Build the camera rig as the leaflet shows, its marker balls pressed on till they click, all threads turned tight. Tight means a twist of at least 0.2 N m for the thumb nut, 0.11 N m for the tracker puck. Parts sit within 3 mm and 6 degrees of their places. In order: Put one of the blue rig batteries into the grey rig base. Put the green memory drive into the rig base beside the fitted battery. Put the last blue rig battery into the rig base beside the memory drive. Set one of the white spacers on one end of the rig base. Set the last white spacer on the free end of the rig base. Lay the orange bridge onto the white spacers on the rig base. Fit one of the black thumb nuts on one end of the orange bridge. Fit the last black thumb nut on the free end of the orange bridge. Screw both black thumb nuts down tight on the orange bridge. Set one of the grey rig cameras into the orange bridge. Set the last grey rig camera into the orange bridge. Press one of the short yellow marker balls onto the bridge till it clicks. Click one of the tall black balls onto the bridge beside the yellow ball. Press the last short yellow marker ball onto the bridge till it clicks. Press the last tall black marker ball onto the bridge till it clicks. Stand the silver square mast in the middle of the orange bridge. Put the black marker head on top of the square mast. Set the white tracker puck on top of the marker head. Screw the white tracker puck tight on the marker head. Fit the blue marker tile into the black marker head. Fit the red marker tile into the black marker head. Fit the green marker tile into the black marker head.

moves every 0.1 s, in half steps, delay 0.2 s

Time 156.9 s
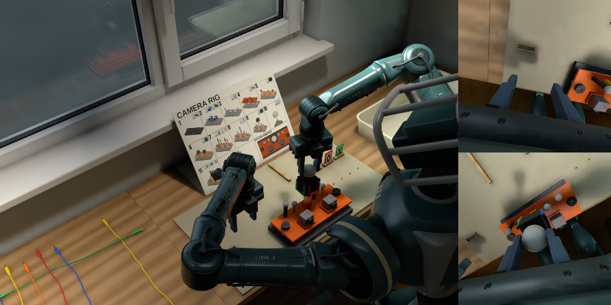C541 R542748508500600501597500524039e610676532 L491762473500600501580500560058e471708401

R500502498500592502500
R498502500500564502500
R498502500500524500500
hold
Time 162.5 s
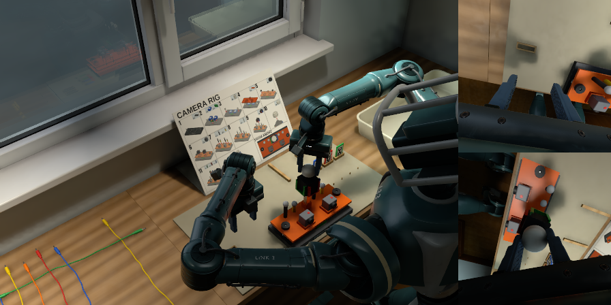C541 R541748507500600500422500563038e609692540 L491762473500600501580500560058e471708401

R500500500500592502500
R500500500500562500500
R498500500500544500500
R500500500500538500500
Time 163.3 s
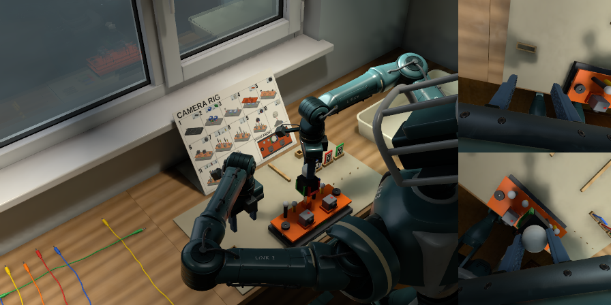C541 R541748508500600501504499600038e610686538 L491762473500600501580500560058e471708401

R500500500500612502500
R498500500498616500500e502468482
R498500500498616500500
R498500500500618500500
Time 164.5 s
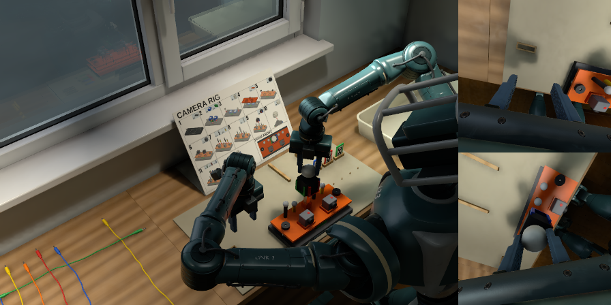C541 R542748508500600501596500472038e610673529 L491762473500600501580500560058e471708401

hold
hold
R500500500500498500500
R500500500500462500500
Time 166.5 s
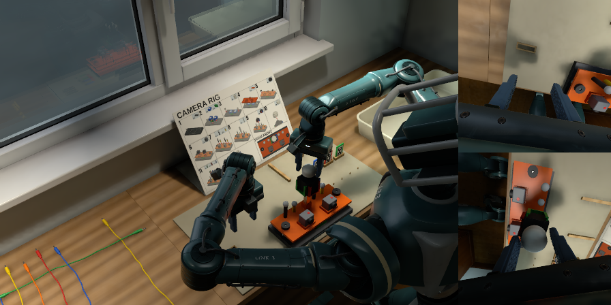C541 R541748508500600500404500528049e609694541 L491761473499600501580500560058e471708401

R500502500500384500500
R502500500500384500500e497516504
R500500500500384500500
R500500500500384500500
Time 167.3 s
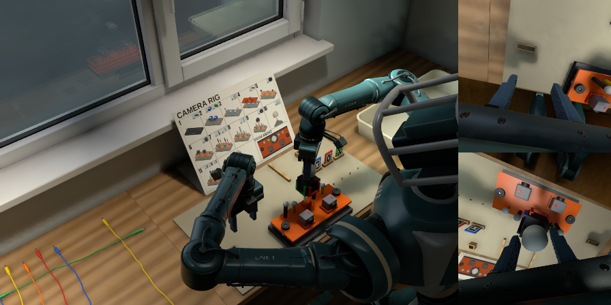C541 R542748508500600500489500401049e608702543 L491762473500600501580500560058e471708401

R500502500500468500500
R500500500500494500500
R500500500500504500500
R500500500500540500500
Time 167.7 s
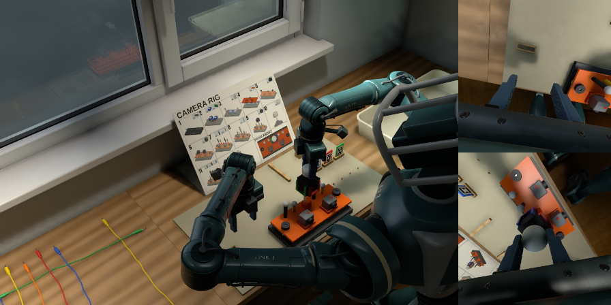C541 R542748508500600500524500403038e608704543 L491762473500600501580500560058e471708401

R500500500500586500500
R500500500500612500500e503482496
R500500500500616500500
R500500500500616500500
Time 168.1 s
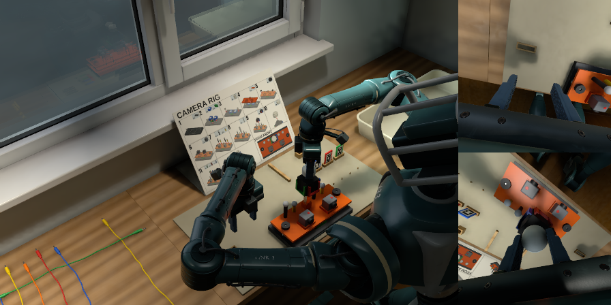C541 R542748507500600501472500404038e608702542 L491762473500600501580500560058e471708401

R500500500500614500500
R500500500498590500500e503482496
R500500500498560500500
R500500500500544500500
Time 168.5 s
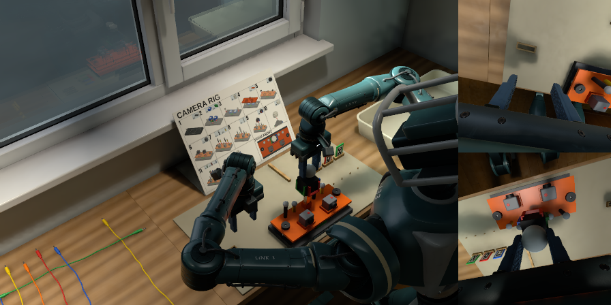C541 R542748508500600500412500453038e608698542 L491762473500600501580500560058e471708401

R500500500500538500500
R500500500500538500500
R500500500500540500500
R498500500500564500500
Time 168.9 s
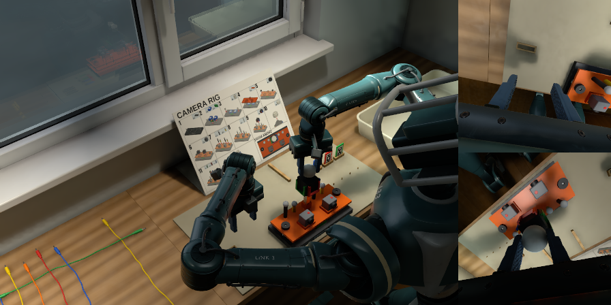C541 R542748508500600500402500482038e609696542 L491762473500600501580500560058e471708401

R498500500500594500500
R500500500500612500500
R500500500500618502500e506474493
R500500500500616502500
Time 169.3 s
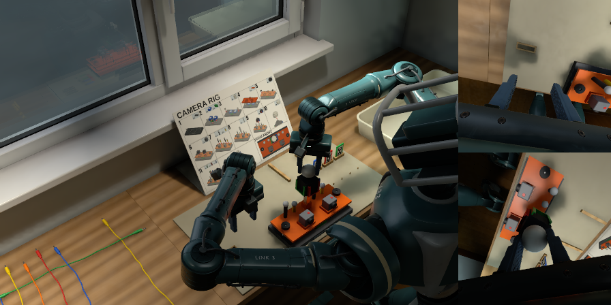C541 R541748508500600500410500545038e609694541 L491762473500600501580500560058e471708401

R498500500500616500500
R498500500500616500500
R500500500500618502500e504472489
R500500500500616502500
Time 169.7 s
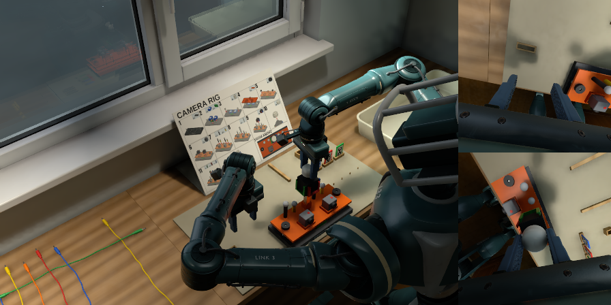C541 R541748508500600500487500599038e609689539 L491762473500600501580500560058e471708401

R500500500500616500500
R498500500500618500500
R498500500500618500500e502468482
R500500500500616502500
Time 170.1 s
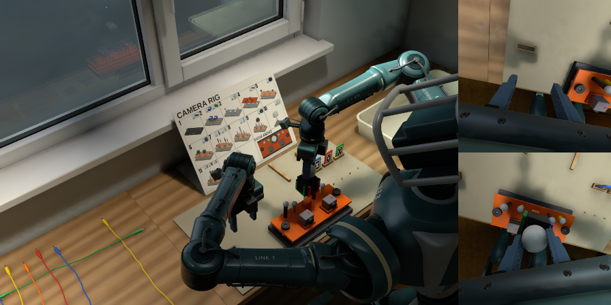C541 R542748508500600500559500580038e610683536 L491762473500600501580500560058e471708401

R500500500500616502500
R500500500500616500500
R498500500500614500500
R498500500500578502500e500474482
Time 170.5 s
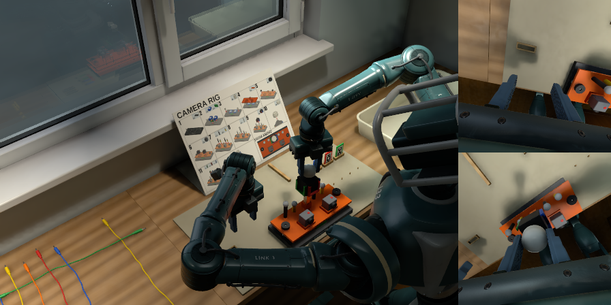C541 R542749508500600500600500506038e610676532 L491762473500600501580500560058e471708401

R500500500500530502500
hold
hold
R498500500500500500510
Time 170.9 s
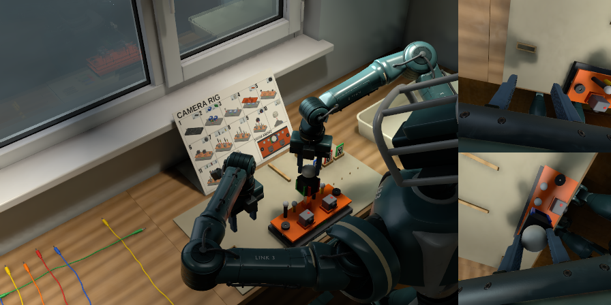C541 R542749508500600500596500472038e610673530 L491762473499600501580500560058e471708401

hold
hold
hold
R500500500500498500500
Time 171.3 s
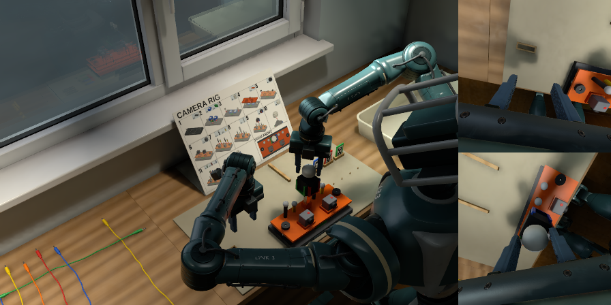C541 R541749508500600500596500472048e610673530 L491762473500600501580500560058e471708401

R500500500500464500500
R500500500500420500500
R502500502500398500500
R502500502500392500500
R500500500500390500500
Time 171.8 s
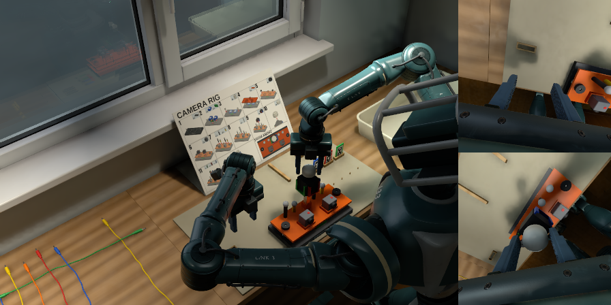C541 R541749508500600500599500510048e610677533 L491762473500600501580500560058e471708401

R498500500500392500500
R500500500500392500500
R500502500500392500500e501522513
R500502500500392502500
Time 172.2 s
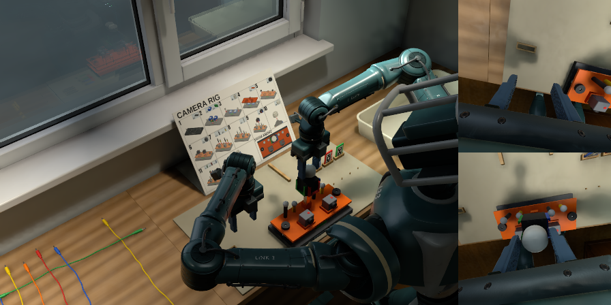C541 R541748508500600500561500579048e610684537 L491762473500600501580500560058e471708401

R500500500500390502500
R500500500502392500500
R500500500502392500500
R500500498500392500500
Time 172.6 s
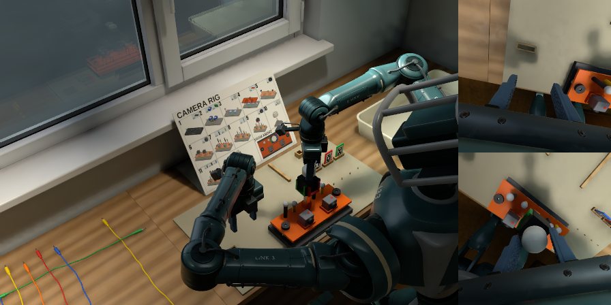C541 R541748508499600500484500599048e610689539 L491762473500600501580500560058e471708401

R500500500500392500500e499516506
R500500500500390500500
R500500500500392500500
R502502500500392500500
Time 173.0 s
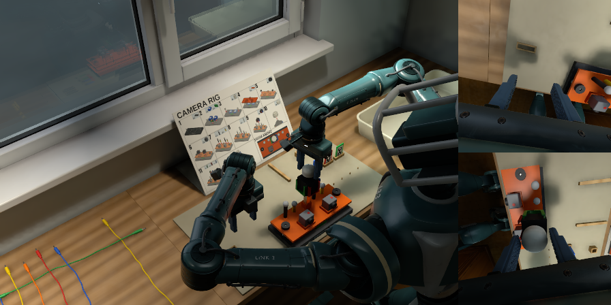C541 R541748508500600500417499556048e609693541 L491762473500600501580500560058e471708401

R500502500500394500480
R500500500500428500500
R500500500500470500500
hold
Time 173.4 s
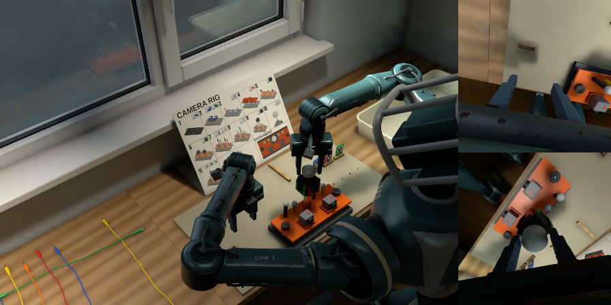C541 R541749508500600500402500483042e609698542 L491762473500600501580500560058e471708401

R500500500500504500500
R500500500500540500500e501486496
R500500500500586500500
R500500500500610500500
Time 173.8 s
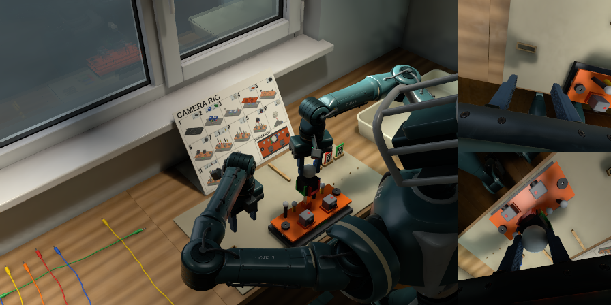C541 R542749508500600500402500480039e609697542 L491762473500600501580500560058e471708401

R500500500500614498500
R500500500500618498500e502476492
R500500500500618500500
R500500500500616500500
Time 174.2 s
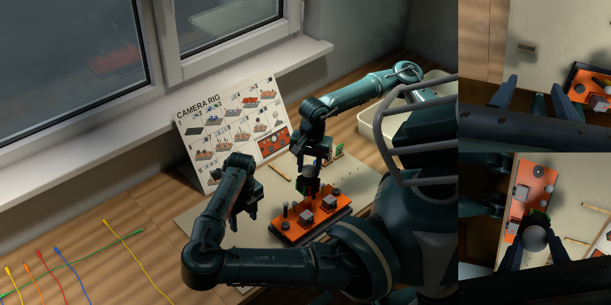C541 R541749508500600500418500557039e609693540 L491762473500600501580500560058e471708401

R500500500500616500500e504474491
R500500500500596500500
R500498500500572500500
R500498500498560500500
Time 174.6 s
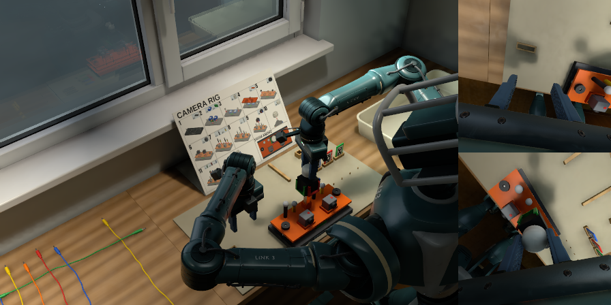C541 R542749508500600501489499599039e610688539 L491762473500600501580500560058e471708401

R498498500498558500500
R498498500500556500500
R500498500500556500500e502480490
R500498500500556500500
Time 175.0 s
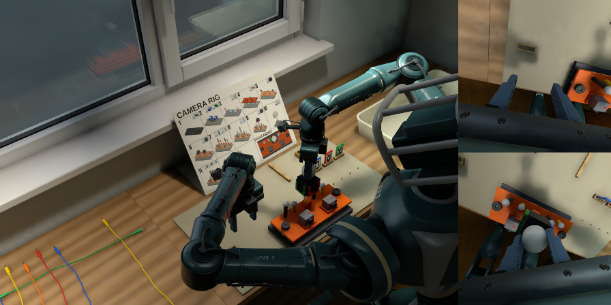C541 R541749508500600500535500594039e610685537 L491762473500600501580500560058e471708401

R500498498500556500500
R498498498500556500500
R500498500500556502500
R500498500500556502500
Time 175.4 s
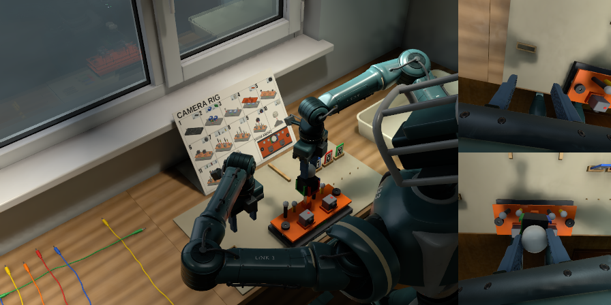C541 R542749508500600500570500571039e610681535 L491762473500600501580500560058e471708401

R500500500500556500500
R498500500500556500500
R498500500500556502500
R498498500498556502500
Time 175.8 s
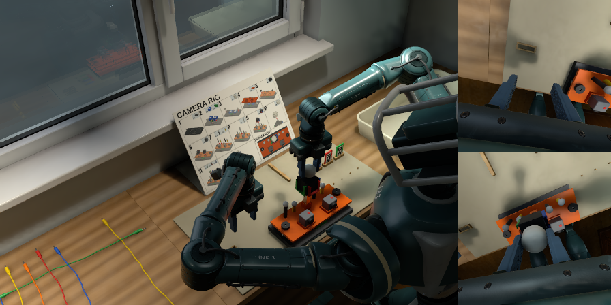C541 R542749508500600501595499531039e610679534 L491762473500600501580500560058e471708401

R500500500500492500500
hold
hold
hold
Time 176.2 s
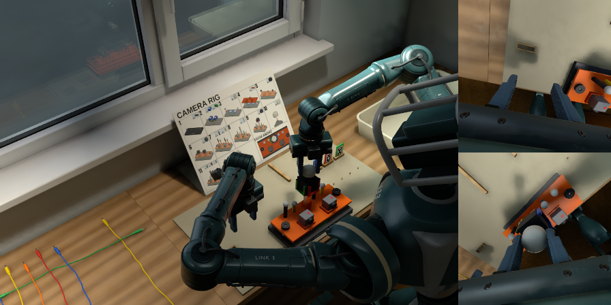C541 R542749508501600501597499523038e610678534 L491762473500600501580500560058e471708401

hold
R500500500500528500500
R500500500500550500500
R500498500500538500500
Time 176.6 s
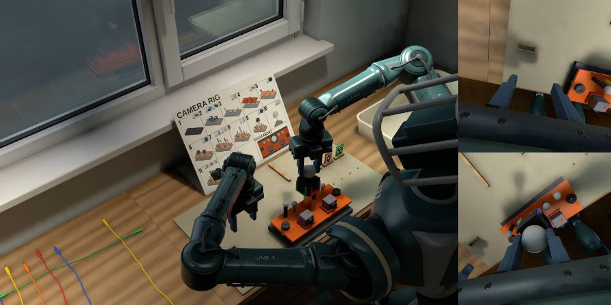C541 R542749508500600500599500511038e610678533 L491762473500600501580500560058e471708401

hold
hold
hold
hold
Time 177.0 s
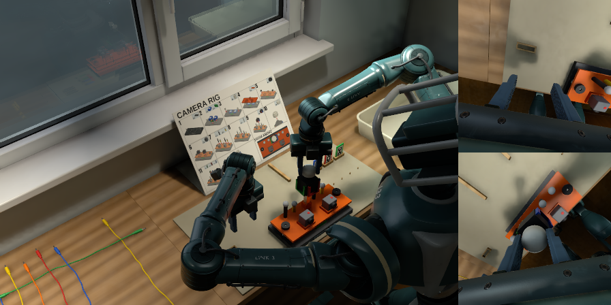C541 R542749508501600500600499500038e610677532 L491762473500600501580500560058e471708401

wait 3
R500498500502490500500
R500498500502482500500
R500498500500486500500
hold
hold
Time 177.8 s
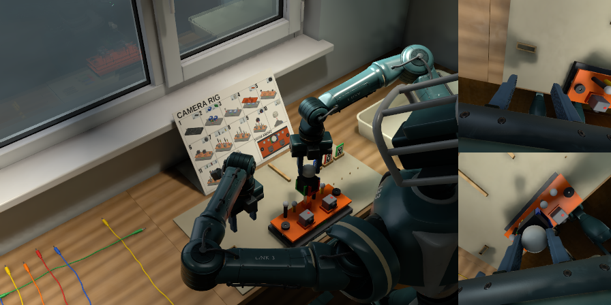C541 R542749508501600501600499509038e610677533 L491762473500600501580500560058e471708401

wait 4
R500500500
hold
hold
R500500500500500500513
hold
hold
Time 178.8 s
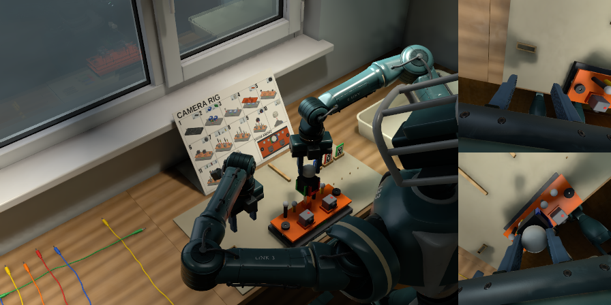C541 R542749508501600501600499509042e610678533 L491762473500600501580500560058e471708401

hold
R500492500
R500476500
R500456500
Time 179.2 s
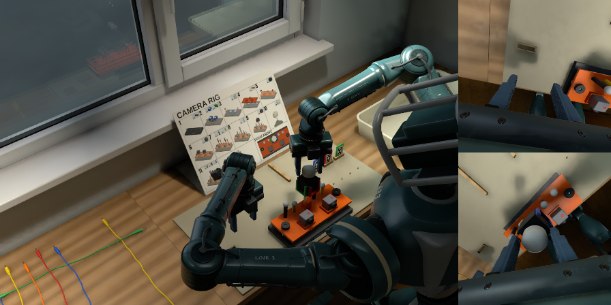C541 R542748508501600501600499509051e610677533 L491762473500600501580500560058e471708401

R502438502
R508444520500496500500
R516464550500492500500
R526490581500486500496
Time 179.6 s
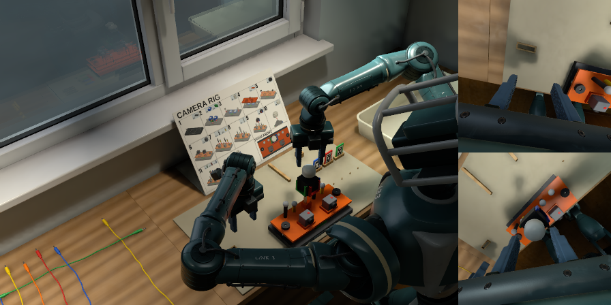C541 R542737509500600501599500510051e613674532 L491762473500600501580500560058e471708401

R534508603500480500500
R536516612500476500500e550528533
R538520614500474500500e545528528
R534524603500476500500
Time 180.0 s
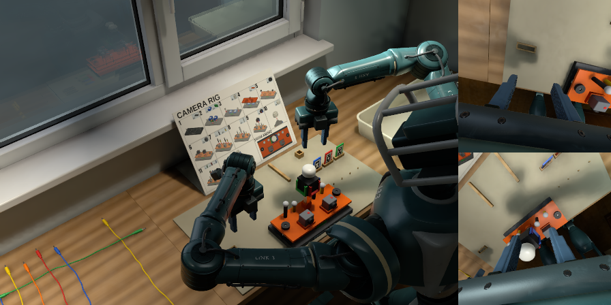C541 R549737530500600500597500524047e623679539 L491762473500600501580500560058e471708401

R529530588502478500500
R522542570502478500500
R517556555500480500500
R513574544500480500500
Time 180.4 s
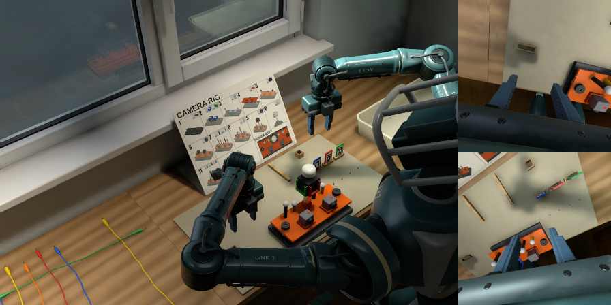C541 R555744549500600500591500541047e630686543 L491762473500600501580500560058e471708401

R511594535502478500500
R507604524502480500500
R503606513502482500500
R503592507500486500500
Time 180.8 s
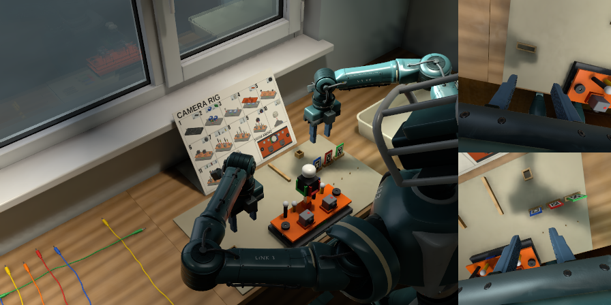C541 R557763557500600500584500554047e631696547 L491762473500600501580500560058e471708401

R502564502500492500500
R500534500e494508501
hold
R498500500
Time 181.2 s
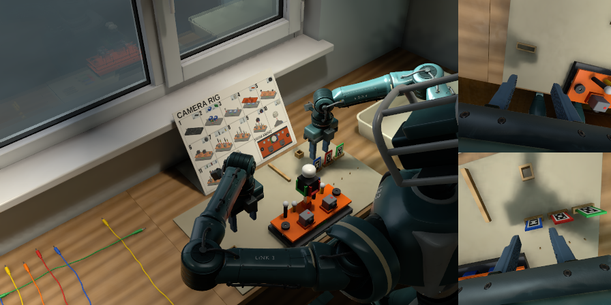C541 R558778558500600500580500560047e630702549 L491762473500600501580500560058e471708401

hold
hold
R500514502
R502530502
R502534500
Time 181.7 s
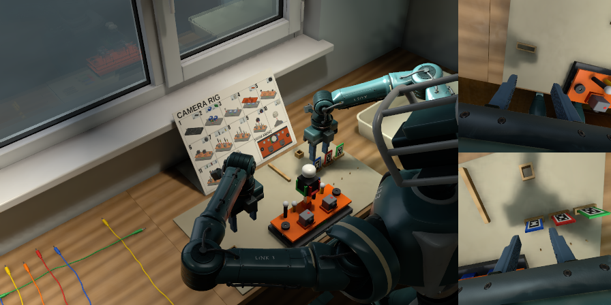C541 R557778558499600501580500560047e629703549 L491762473500600501580500560058e471708401

R500528500500500500477
R500516500
hold
hold
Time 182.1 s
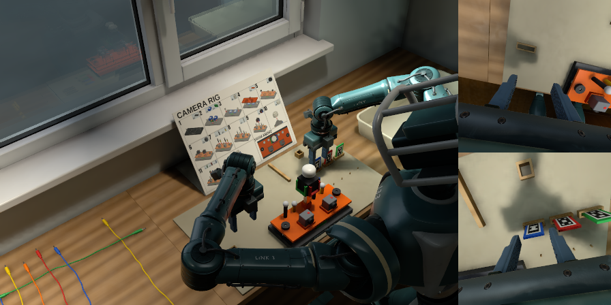C541 R557785558500600500580500560040e628706549 L491762473500600501580500560058e471708401

R500496500
R500480500
R499460496500494500500
R493438476500474500500
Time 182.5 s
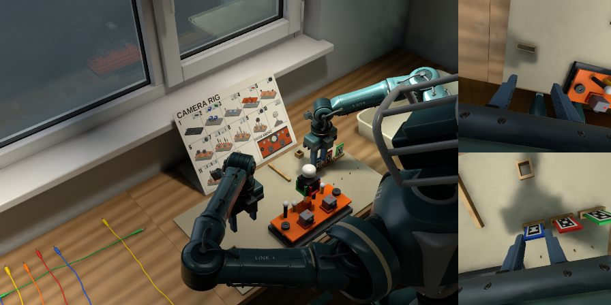C541 R558784558500600500580500560033e629705549 L491762473500600501580500560058e471708401

R487420452500452500500
R482412427500428500500
R480412410498408498500
R479414406498396498500e480462486
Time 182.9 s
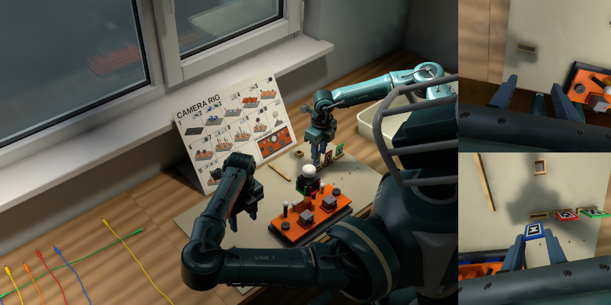C541 R556770551499600501562500578033e630698548 L491762473500600501580500560058e471708401

R479416406498392500500e475460483
R479418404500396500500
R477420403500404500500
R479432414498424500500
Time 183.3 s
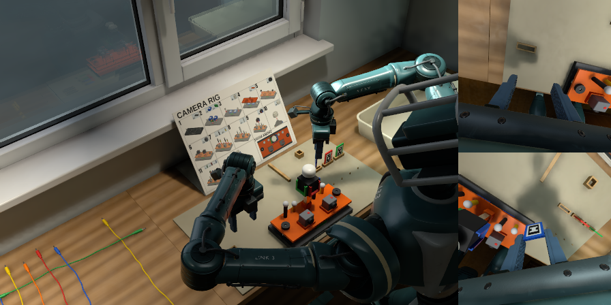C541 R552751531500600501489499599033e624689544 L491762473500600501580500560058e471708402

R484452429498446500500
R489482455498470500500
R494506478500488500500
R499512494
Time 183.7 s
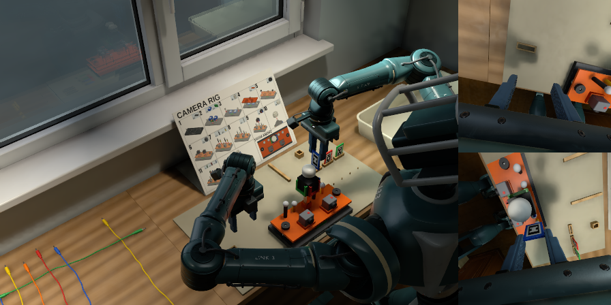C541 R548738513500600501441500581033e618685540 L491762473500600501580500560058e471708402

R500506500500500500500
hold
hold
hold
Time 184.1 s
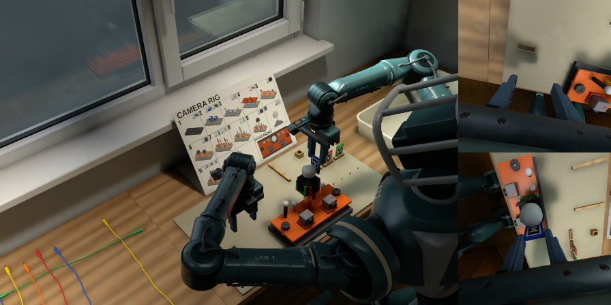C541 R548740512500600501439500579033e617686541 L491762473500600501580500560058e471708401

hold
R500504500
R500508500
R502510500
R502510500
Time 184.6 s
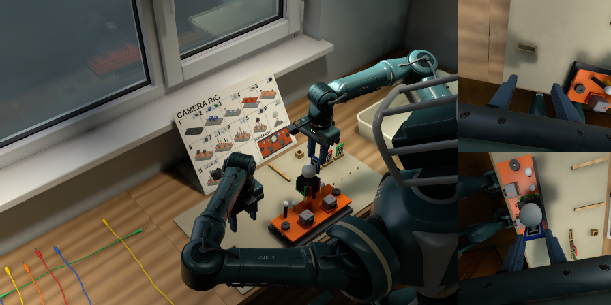C541 R547741512500600501439500580033e617686541 L491762473500600501580500560058e471708401

R500510500
R500512500
R500512500
R500510500
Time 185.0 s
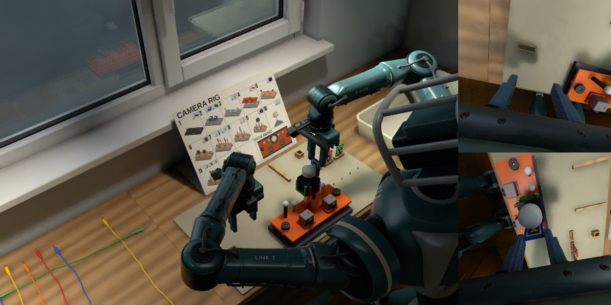C541 R548743512500600500439500580033e617687541 L491762473500600501580500560058e471708401

R500510500
R500510500
R500510500
R500512500
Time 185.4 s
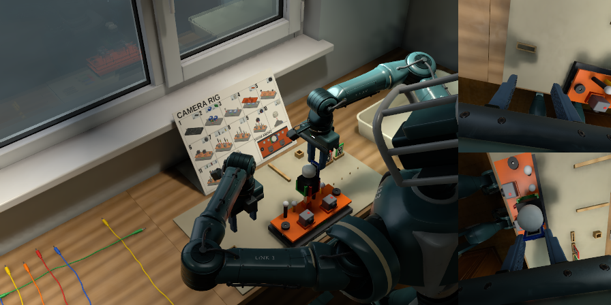C541 R548745512500600501439500580033e617688542 L491762473500600501580500560058e471708401

R500512500
R500510500
R500510500
R500510500
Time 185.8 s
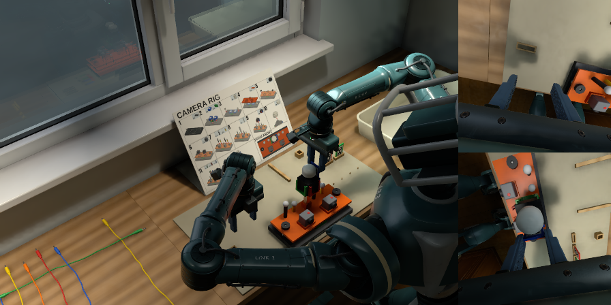C541 R548748512500600500439500580033e616689542 L491762473500600501580500560058e471708401

R500510500
R500510500
R500512500
R500512500
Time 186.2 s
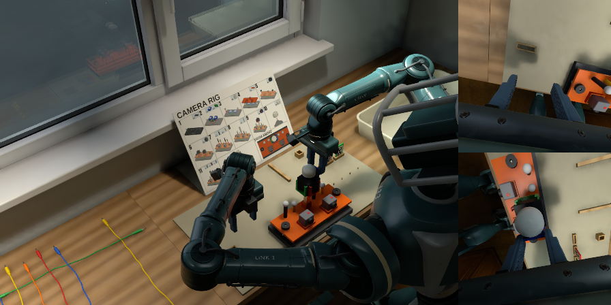C541 R548750512500600500439500580033e616690542 L491762473500600501580500560058e471708401

R500510500
R500510500
R500508500
hold
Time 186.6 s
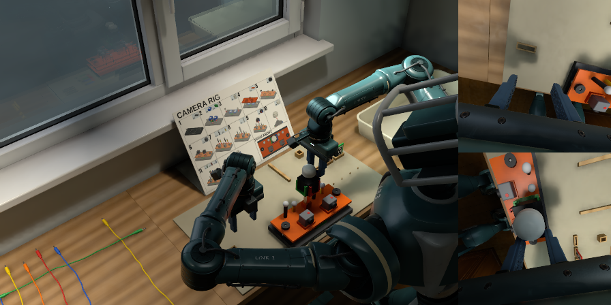C541 R548752512500600500439500580033e616692543 L491762473500600501580500560058e471708401

hold
R500502500502500498513
hold
R500502502500500500500
